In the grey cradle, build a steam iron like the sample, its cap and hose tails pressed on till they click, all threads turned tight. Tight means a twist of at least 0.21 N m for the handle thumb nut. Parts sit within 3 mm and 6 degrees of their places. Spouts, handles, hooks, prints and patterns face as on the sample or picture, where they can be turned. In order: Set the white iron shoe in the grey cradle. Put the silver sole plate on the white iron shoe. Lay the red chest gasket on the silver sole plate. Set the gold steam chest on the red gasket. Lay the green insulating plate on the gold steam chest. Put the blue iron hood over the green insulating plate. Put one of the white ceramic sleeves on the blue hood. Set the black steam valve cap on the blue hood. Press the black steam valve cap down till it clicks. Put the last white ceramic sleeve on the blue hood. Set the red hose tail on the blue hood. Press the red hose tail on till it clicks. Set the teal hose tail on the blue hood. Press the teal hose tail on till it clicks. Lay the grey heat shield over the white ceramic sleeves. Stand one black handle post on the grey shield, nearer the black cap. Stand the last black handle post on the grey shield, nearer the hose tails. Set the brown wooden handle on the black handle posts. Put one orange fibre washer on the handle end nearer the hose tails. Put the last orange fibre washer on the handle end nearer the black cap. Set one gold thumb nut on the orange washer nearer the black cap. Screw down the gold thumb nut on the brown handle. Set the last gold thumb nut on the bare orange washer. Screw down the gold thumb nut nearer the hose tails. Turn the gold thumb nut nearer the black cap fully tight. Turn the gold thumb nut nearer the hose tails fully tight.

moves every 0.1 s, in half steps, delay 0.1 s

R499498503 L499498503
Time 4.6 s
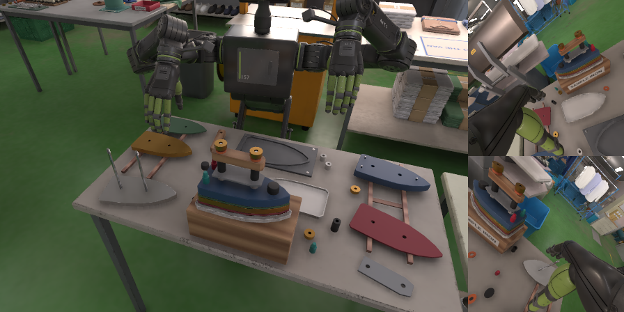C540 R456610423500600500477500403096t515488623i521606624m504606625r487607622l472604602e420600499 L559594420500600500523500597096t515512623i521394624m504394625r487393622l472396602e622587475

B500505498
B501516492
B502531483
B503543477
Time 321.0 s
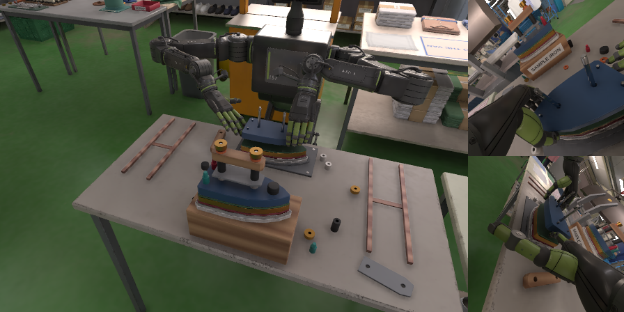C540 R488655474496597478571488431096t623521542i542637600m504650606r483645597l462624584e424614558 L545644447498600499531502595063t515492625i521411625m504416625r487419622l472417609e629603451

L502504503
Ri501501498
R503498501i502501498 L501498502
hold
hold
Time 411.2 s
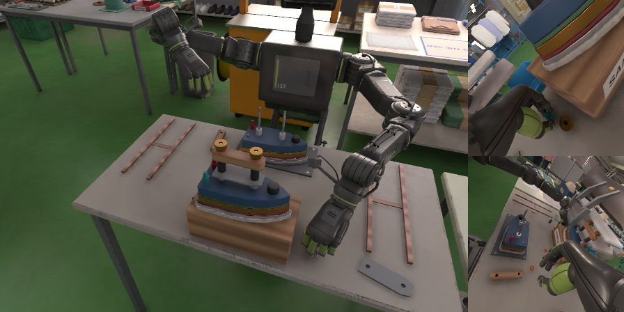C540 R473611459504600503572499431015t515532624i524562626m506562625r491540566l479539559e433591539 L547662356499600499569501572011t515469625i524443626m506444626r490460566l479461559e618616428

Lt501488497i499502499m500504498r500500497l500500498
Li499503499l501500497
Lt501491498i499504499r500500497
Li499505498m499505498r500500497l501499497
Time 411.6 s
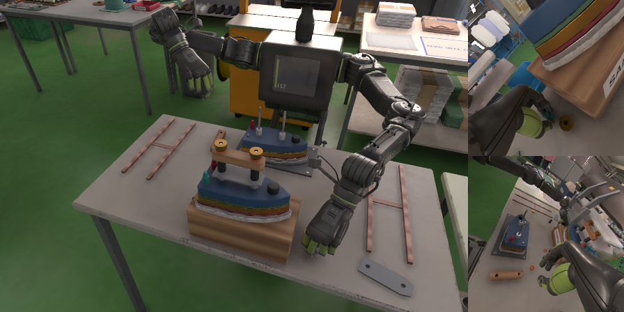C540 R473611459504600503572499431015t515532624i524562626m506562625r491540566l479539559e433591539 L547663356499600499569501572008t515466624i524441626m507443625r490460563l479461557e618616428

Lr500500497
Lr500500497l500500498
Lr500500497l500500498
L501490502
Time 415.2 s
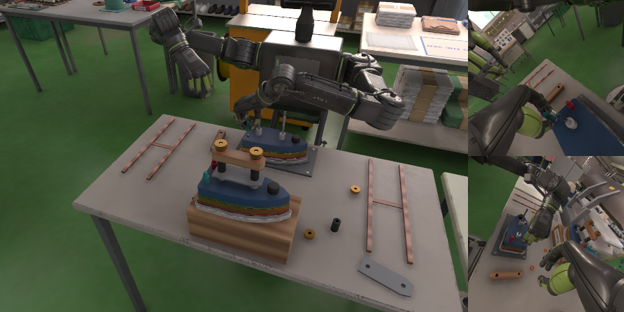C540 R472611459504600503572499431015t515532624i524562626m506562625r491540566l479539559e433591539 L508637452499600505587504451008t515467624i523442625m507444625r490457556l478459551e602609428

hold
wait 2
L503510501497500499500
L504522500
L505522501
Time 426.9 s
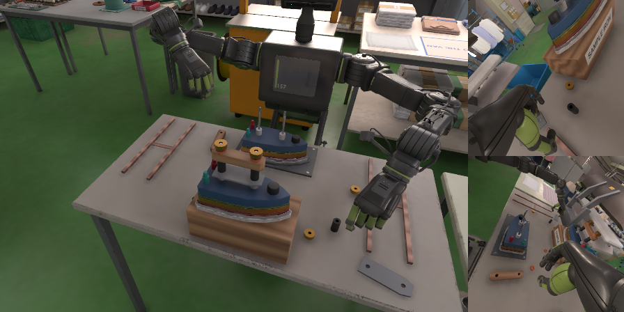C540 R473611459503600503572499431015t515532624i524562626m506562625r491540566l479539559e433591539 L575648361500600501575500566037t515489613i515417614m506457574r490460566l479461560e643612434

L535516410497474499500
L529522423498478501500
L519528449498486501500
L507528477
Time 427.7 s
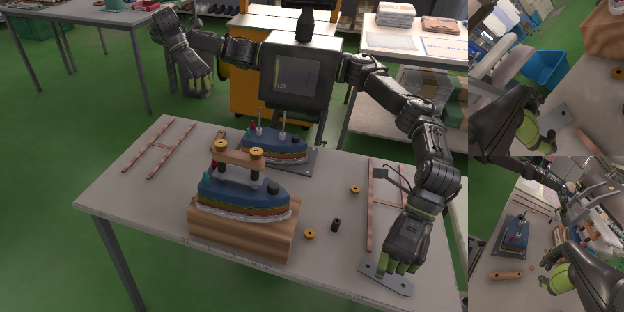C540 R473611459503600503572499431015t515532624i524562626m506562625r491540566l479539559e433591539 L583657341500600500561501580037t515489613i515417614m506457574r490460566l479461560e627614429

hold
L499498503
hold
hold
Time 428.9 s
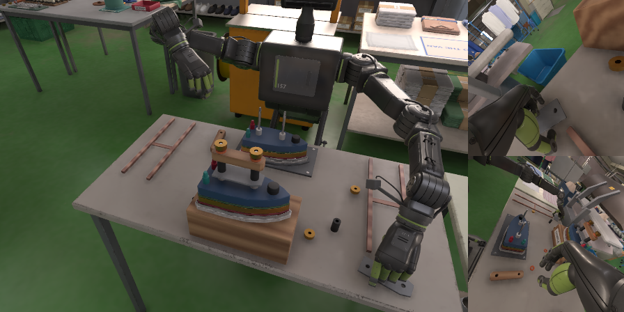C540 R473611459504600503572499431015t515532624i524562626m506562625r491540566l479539559e433591539 L582667342500600500561500580037t515489613i515417614m506457574r490460566l479461560e628619429

L501500502
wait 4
L501506502t501494494i501505493
L501510502
L500508500i501504495
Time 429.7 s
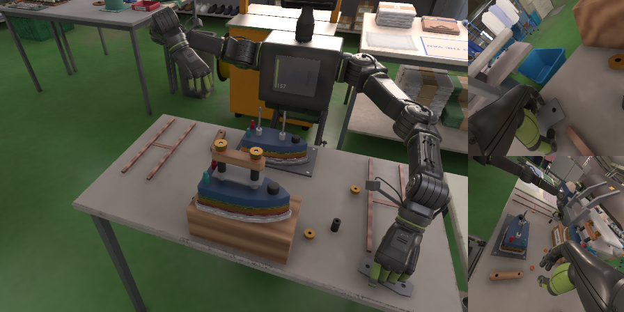C540 R473611459504600503572499431015t515532624i524562626m506562625r491540566l479539559e433591539 L582668342500600500561500580032t516486610i516421610m506457574r490460566l479461560e628620429

L500502500t501496498i501504499
Lt501495499i501505500
Lt500498500i500501500
Lt500497499i500502499m500500499r500500499l500500499
Lt500496499i500503499m500500497r500500497l501500497
Li500505499
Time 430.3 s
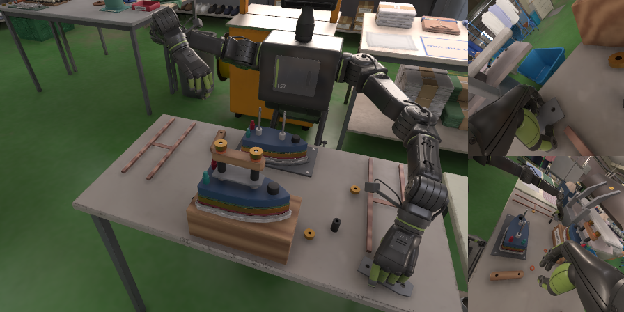C540 R473611459503600503572499431015t515532624i524562626m506562625r491540566l479539559e433591539 L582668341500600499561501580026t516482606i516424607m506457574r490460566l478461560e628620429

Lm500500497r500500497l501500497
Lm500500497
Lr500499498l500499498
L501498502m500500498
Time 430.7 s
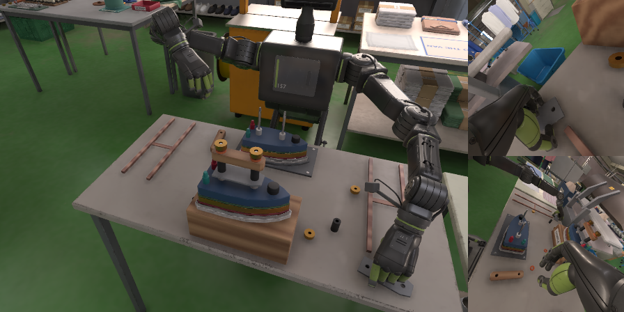C540 R473611459504600503572499431015t515532624i524562626m506562625r491540566l479539559e433591539 L582668341500600499561501580026t516482607i516424607m506456570r490460562l479461556e628620429

L501494502
L501490502
L499486503
L499482503t500495499i501505498m500500499r499499499l500500499
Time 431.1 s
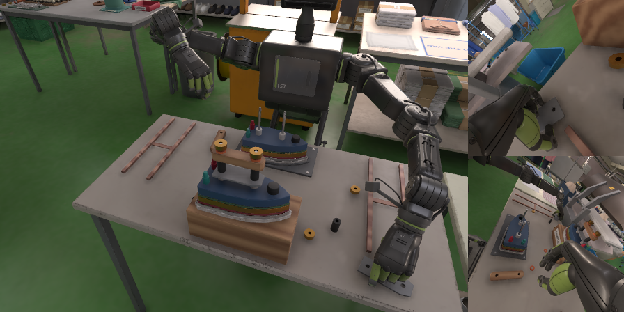C540 R473611459504600503572499431015t515532624i524562626m506562625r491540566l479539559e433591539 L582668341500600500561500580026t516482607i516424608m506456568r490459561l479460555e628620429

L501478502t500494499i501506498m500499498r499499498
L501476502
L501478502t500493498i501508498m500499498r500499498l500499498
L501478502e496486498
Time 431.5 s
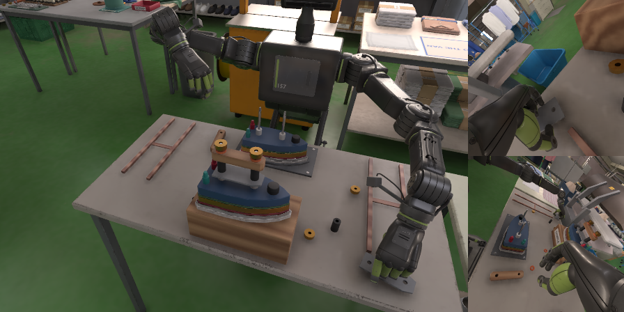C540 R473611459503600503572499431015t515532624i524562626m506562625r491540566l479539559e433591539 L582664342500600499561501580027t516482607i516424607m506456566r490458560l478460554e628618429

L501478502t500492498i501509498m500500498r500499497l500499498e500482500
L501478502
L501484502m500500498l500499499
L501484502
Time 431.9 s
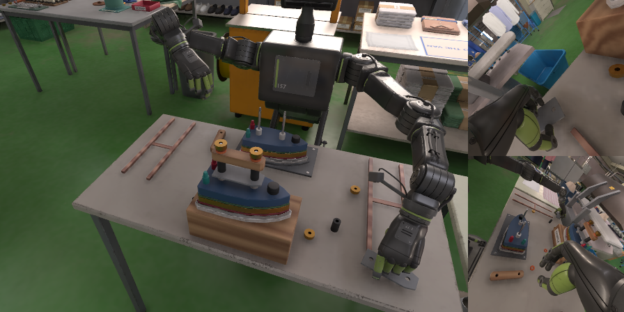C540 R473611459504600503572499431015t515532624i524562626m506562625r491540566l479539559e433591539 L582660341500600499561501580026t516481607i516424608m506455564r490457557l478459552e628615429

hold
L501496502
hold
hold
hold
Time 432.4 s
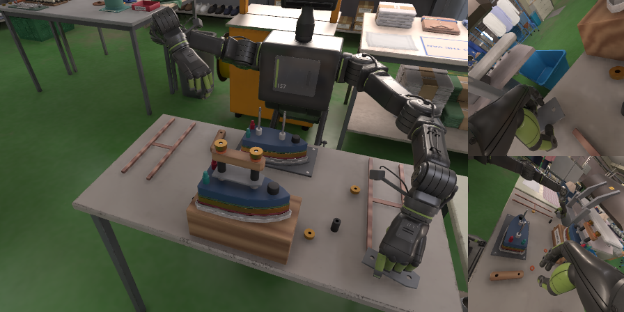C540 R473611459503600503572499431015t515532624i524562626m506562625r491540566l479539559e433591539 L582658341500600499561501580027t516481607i516424608m506455563r490457557l478458552e628615429

hold
hold
L499498503
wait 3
L496494514
L488488528500498500500
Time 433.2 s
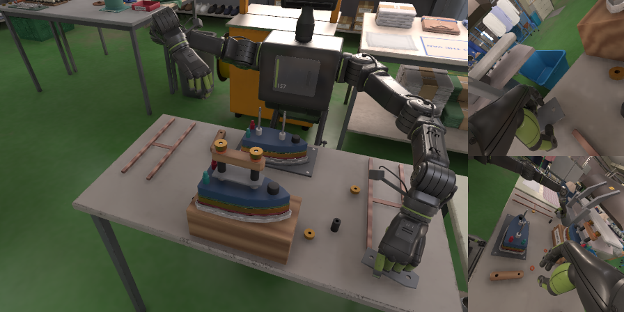C540 R473611459504600503572499431015t515532624i524562626m506562625r491540566l479539559e433591539 L581658341500600499561501580027t516481607i516424608m506455563r490457557l478458552e628615429

L481478546500496500500
L472472563500496500500
L462466578501494502500
L455462586501494502500
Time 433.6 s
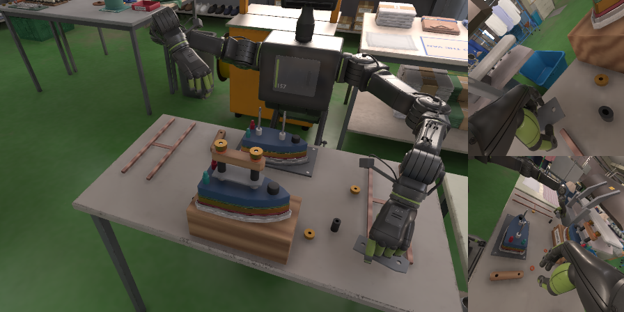C540 R473611459504600503572499431015t515532624i524562626m506562625r491540566l479539559e433591539 L577655350500600499559501581027t516481607i516424608m506455563r490457557l478458552e637613431

L455462589500494500500
L456460591500494500500
L456460591500494500500e510474506
L455460589500492500500e502470503
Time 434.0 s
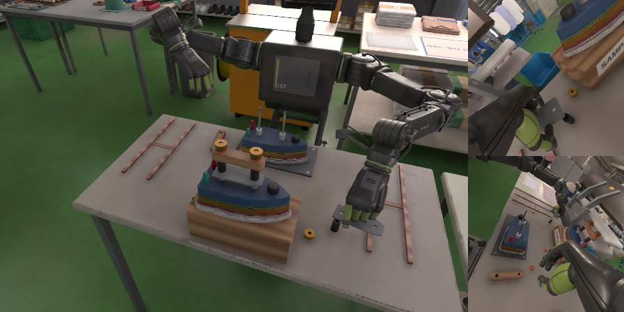C540 R473611459504600503572499431015t515532624i524562626m506562625r491540566l479539559e433591539 L567647369499600499555501583026t516481607i516424608m506455563r490457557l478458552e644610434

L455462589503492501500e493474500
L455462589503494501500e487474498
L453460590500494500500
L456460591500494500500
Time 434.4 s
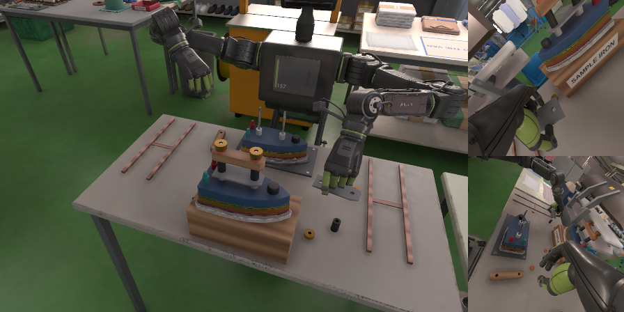C540 R473611459504600503572499431015t515532624i524562626m506562625r491540566l479539559e433591539 L558639388499600499550501586026t516481607i516424608m506455563r490457557l478458552e643604435

L455460589500494500500
L456460588500494500500
L456462588502494499500
L456460588502492499500
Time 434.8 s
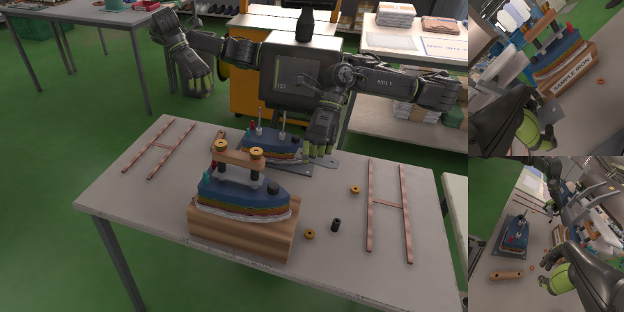C540 R473611459504600503572499431015t515532624i524562626m506562625r491540566l479539559e433591539 L548631408499600498546502589026t516481607i516424608m506455563r490457557l478458552e636597433

L456460588500492500500e440450500
L457462590500494500500
L457462590500494500500
L456462588500494500500
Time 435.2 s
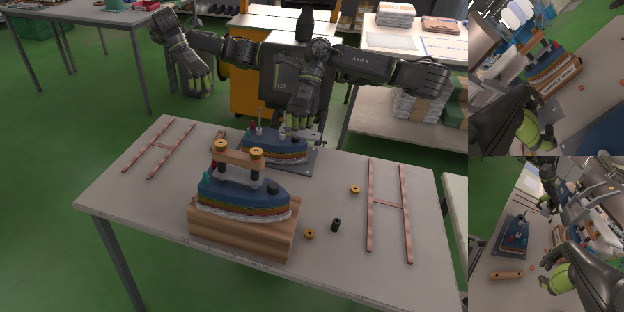C540 R472611459504600503572499431015t515532624i524562626m506562625r491540566l479539559e433591539 L538623427500600498541502591026t516481607i516424608m506455563r490457557l478458552e623587433

L456462588500494500500e424446521
L458464587500494500500e432430538
L464476577500494500500e440438540
L472492563500494500500e453454534
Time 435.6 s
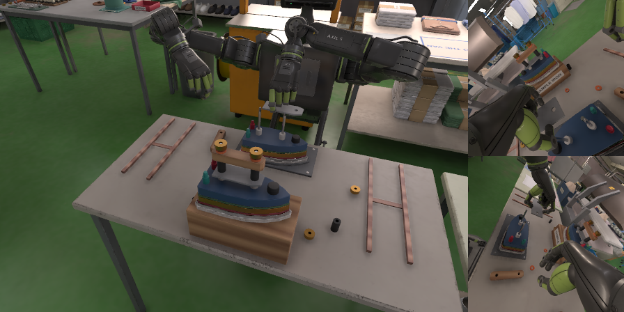C540 R472611459504600503572499431015t515532624i524562626m506562625r491540566l479539559e433591539 L528615446500600498537502593026t516481607i516424608m506455563r490457557l478458552e608575438

L484508537e472472523
L495516515t499492498i502509496m500500499l501500499e490486511
L501514502e498496501
L503506501
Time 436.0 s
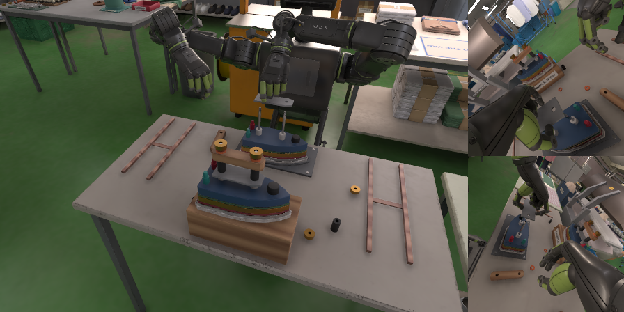C540 R472611459504600503572499431015t515532624i524562626m506562625r491540566l479539559e433591539 L523616455501600498534502594027t516481607i516424608m506455563r490457557l478458551e601568443

L503502501
hold
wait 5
L504498500
hold
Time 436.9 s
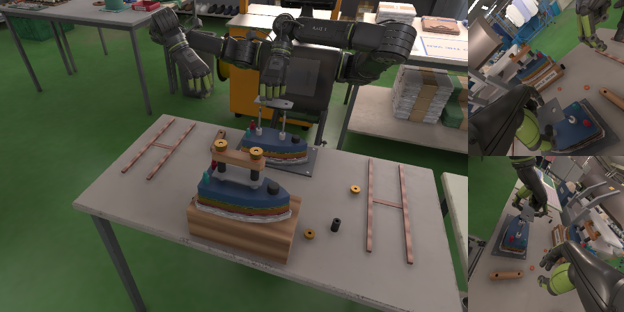C540 R472611459504600503572499431015t515532624i524562626m506562625r491540566l479539559e433591539 L523617455500600498535502594027t515482607i517424607m506455562r490457556l478458551e601568443

hold
hold
L501508502500498496500
L501518502499498491500
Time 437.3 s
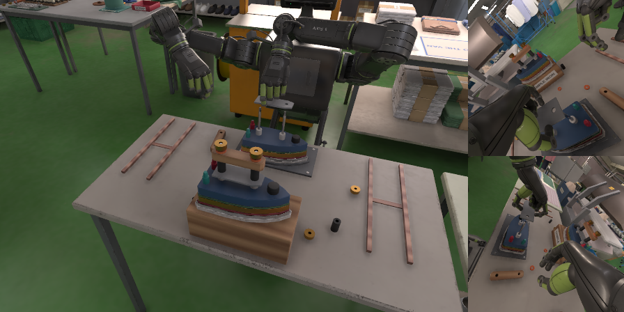C540 R473611459504600503572499431015t515532624i524562626m506562625r491540566l479539559e433591539 L524617455501600498534502594027t515482607i517424607m506455562r490457556l478458551e601568443

L500522500498498489500
L500520500498496492500
L503512501
L504504502499500498500
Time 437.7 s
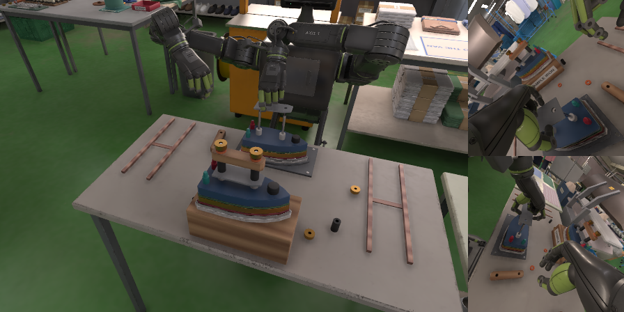C540 R472611459504600503572499431015t515532624i524562626m506562625r491540566l479539559e433591539 L523622455508600497532500595027t515482607i517424607m506455562r490457556l478458551e597569443

hold
L501498502t501491498
hold
L500500500
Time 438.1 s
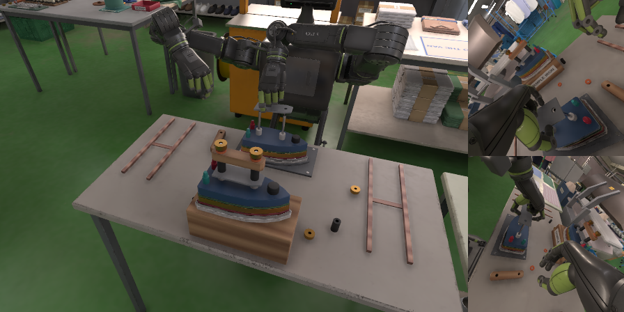C540 R473611459504600503572499431015t515532624i524562626m506562625r491540566l479539559e433591539 L523623455508600497533500595027t516482607i517425607m506455562r490457556l478458551e596569443

hold
L502500499
L503500498
L506500499
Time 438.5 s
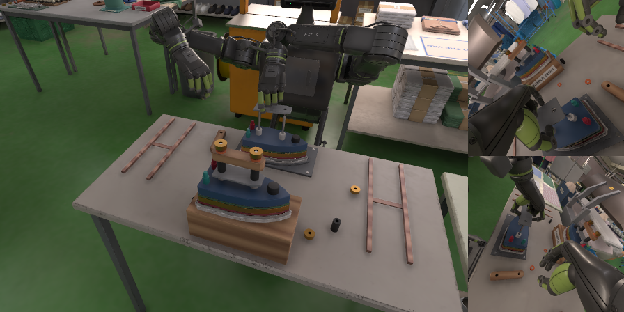C540 R472611459504600503572499431015t515532624i524562626m506562625r491540566l479539559e433591539 L523623455508600497533500595027t516482607i517425607m506455562r490457556l478458551e596569443

hold
L504500502
L505500504
L503500505t501491498i501508498
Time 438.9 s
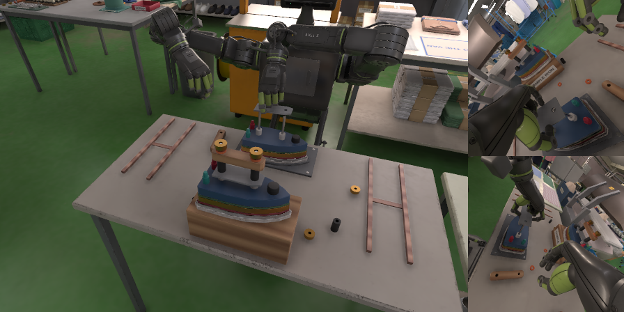C540 R472611459504600503572499431015t515532624i524562626m506562625r491540566l479539559e433591539 L524624455508600497532500595027t516482607i517425607m506455562r490457556l478458551e596569443

L501500502501500502500
hold
L503500501502496503500
L504500502500494504500
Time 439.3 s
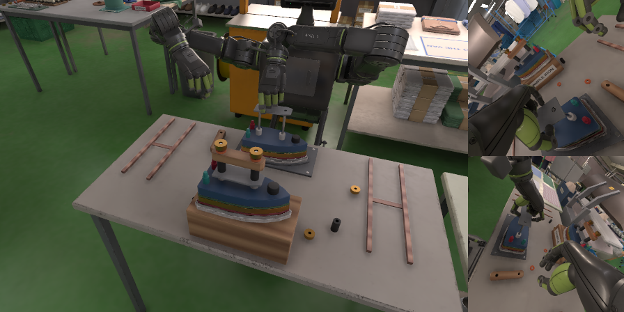C540 R472611459504600503572499431015t515532624i524562626m506562625r491540566l479539559e433591539 L523624455507600498532500595027t517482607i517424607m506455562r490457556l478458551e596570443

L504498502500498504500
L502498499501506502500
L501500497501508502500
L501500497501508502500
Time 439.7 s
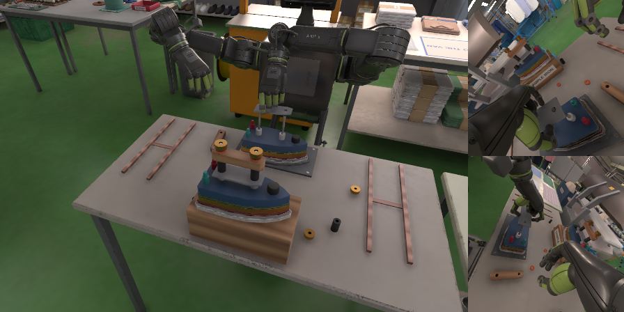C540 R472611459504600503572499431015t515532624i524562626m506562625r491540566l479539559e433591539 L523624455505600498533500595027t517482607i517424607m506455562r490457556l478458551e597570442

L503500501500502504500
L504498502500494504500
L504498502
L502500503501496502500
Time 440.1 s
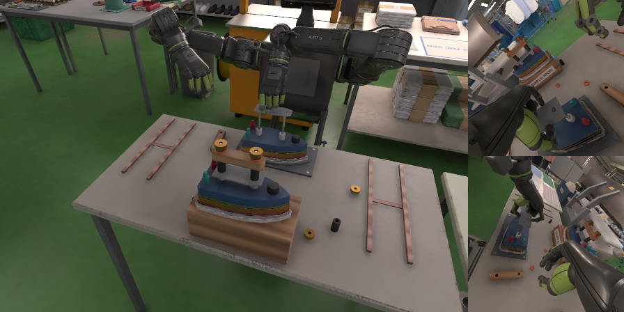C540 R473611459504600503572499431015t515532624i524562626m506562625r491540566l479539559e433591539 L523625455502600499532500595027t517482607i517425607m506455562r490457556l478458551e599571441

hold
L503500501501500502500
L503498501501502502500
hold
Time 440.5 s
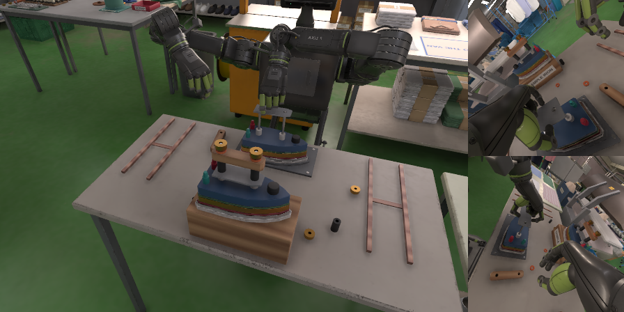C540 R472611459504600503572499431015t515532624i524562626m506562625r491540566l479539559e433591539 L523625455502600500532500595027t517482607i517425607m506455562r490457556l478458551e599571441

hold
L503498501
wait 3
L503510501
L503524501501500502500
L503536501
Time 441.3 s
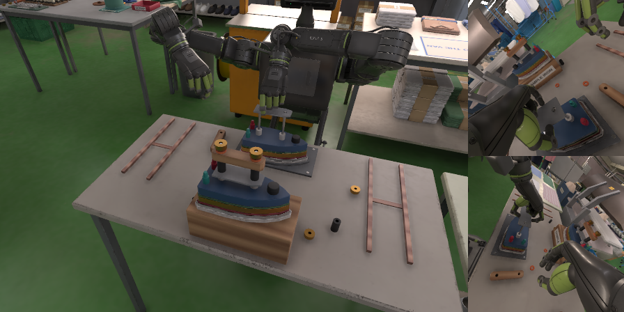C540 R472611459504600503572499431015t515532624i524562626m506562625r491540566l479539559e433591539 L523626455501600500532500595027t517482607i517425607m506455562r490457556l478458551e599572441

L503544501501500502500e493516492
L504548502e492516493
L501544502
L501540502
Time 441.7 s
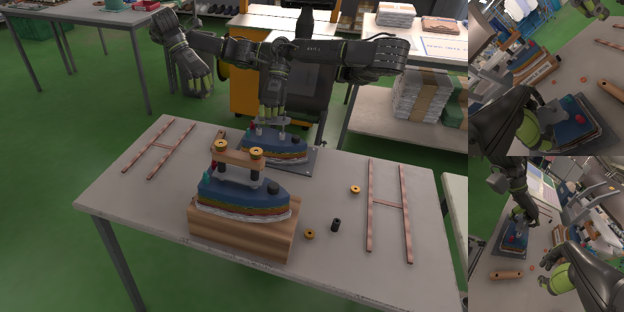C540 R472611459504600503572499431015t515532624i524562626m506562625r491540566l479539559e433591539 L523635455500600501532499595027t517482607i517425608m506455562r490457556l478458551e598575439

L503532501
L503524501
L503516501
L503506501
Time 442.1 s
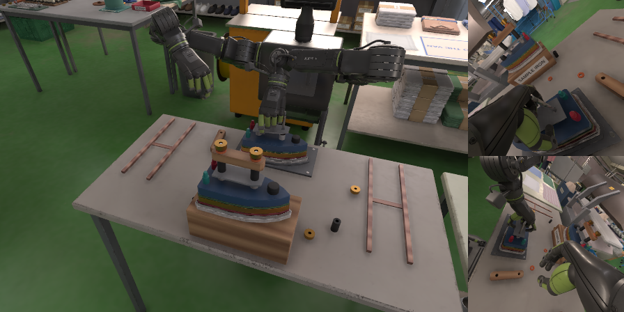C540 R472611459504600503572499431015t515532624i524562626m506562625r491540566l479539559e433591539 L523643455500600501532499595027t517482607i517425607m506455562r490457556l478458551e596579437

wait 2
Lt500495499i500504499
Lt500500501i500501500
Lt499502500i500498500
Lt499505503i499496503
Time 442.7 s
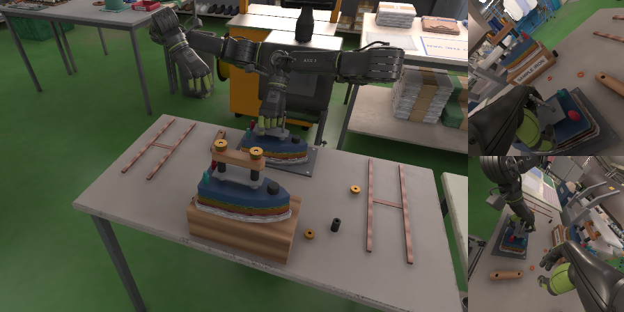C540 R472611459504600503572499431015t515532624i524562626m506562625r491540566l479539559e433591539 L523644455500600500532500595027t517482607i517424607m506455562r490457556l478458551e596580437

Lt498507505i499492507m500501503r500501502l500501501
Li499494506m500501507r500502504l501503503
Lt500503503m500502507l500501504
Li499500501m500500506r500503504l500501503
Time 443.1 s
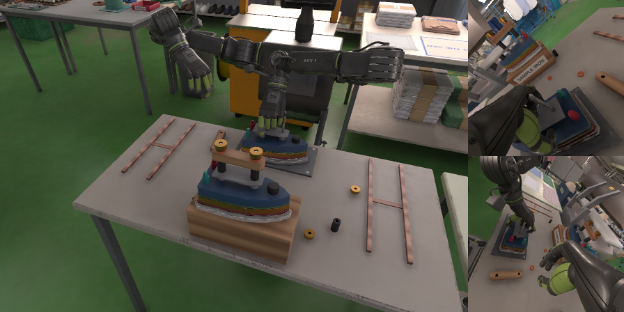C540 R472611459504600503572499431015t515532624i524562626m506562625r491540566l479539559e433591539 L523644455500600500532499595037t515489612i516417614m506457567r490459559l479460553e596580437

Lt500500501i499501500m500500505r500501505l500501505
hold
Lm500500503r500499503l501500504
hold
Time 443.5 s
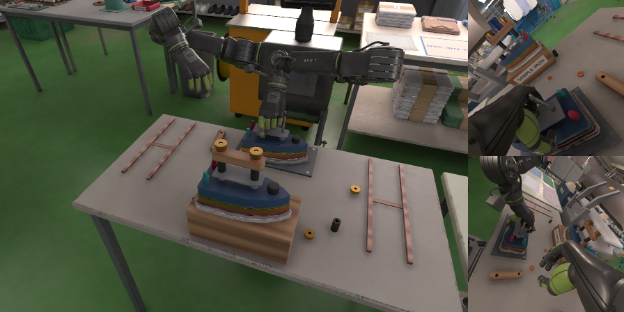C540 R472611459504600503572499431015t515532624i524562626m506562625r491540566l479539559e433591539 L523644455500600500532499595037t515489613i515417614m506457573r490460564l478461558e596580437

Lr500500501
L501490502r500500501
L503476501
L503454501
L503430501
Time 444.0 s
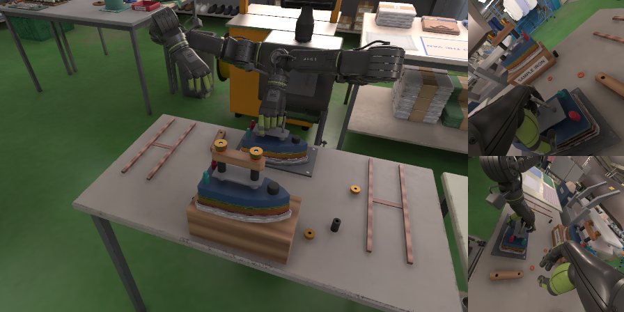C540 R472611459504600503572499431015t515532624i524562626m506562625r491540566l479539559e433591539 L523642455500600501532499595037t515489613i515417614m506457574r490460566l479461560e596579437

L503414501
L503410501e515460521
L501424502e512464521
L501446502
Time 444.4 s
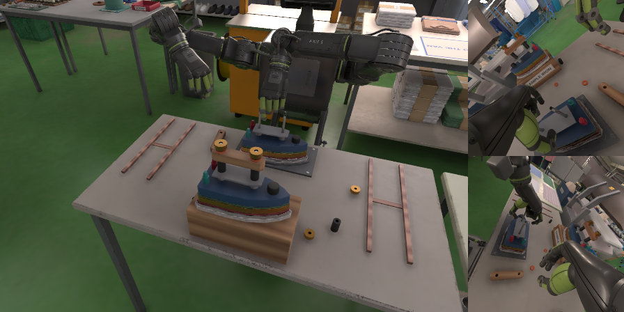C540 R473611459504600503572499431015t515532624i524562626m506562625r491540566l479539559e433591539 L524625455500600500532499595037t515489613i515417614m506457574r490460566l479461560e600572441

L503468501
hold
hold
hold
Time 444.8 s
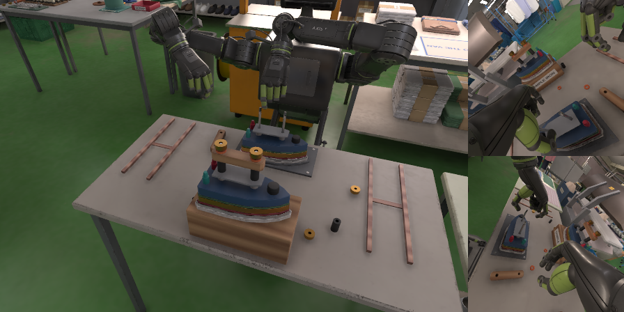C540 R472611459504600503572499431015t515532624i524562626m506562625r491540566l479539559e433591539 L523617455500600501532499595037t515489613i515417614m506457574r490460566l479461560e601568443

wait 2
Lt501502502i501497504m500500504
Lt502509508i503489509m499495522
Lt502516510i505482510m499473543
Lt498519507i505485506m500448544
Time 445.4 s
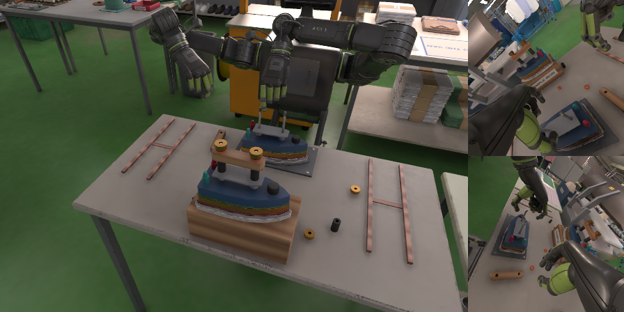C540 R472611459504600503572499431015t515532624i524562626m506562625r491540566l479539559e433591539 L523617455500600501532499595047t516495619i516409621m505456589r490460566l479461560e601568443

Lt500513503i506489501m501445527
Lt499507499m501462507
Lm501483499
Li501500500m500494499
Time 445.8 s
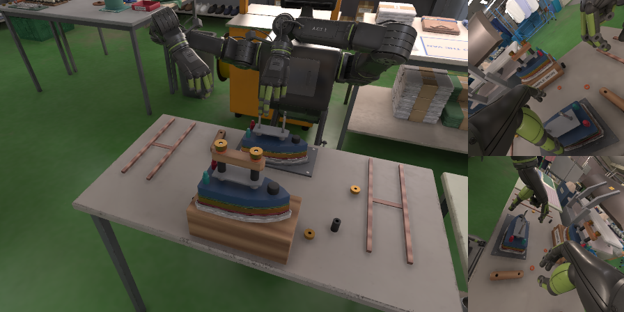C540 R472611459504600503572499431015t515532624i524562626m506562625r491540566l479539559e433591539 L523617455500600501532499595096t516511623i523394624m506397626r490460566l479461560e601568443

hold
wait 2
L510502494500504500500t500496501i500503501m500503500
L521506488500510500500t500482502i500515501m500513500
L533510476500518500500
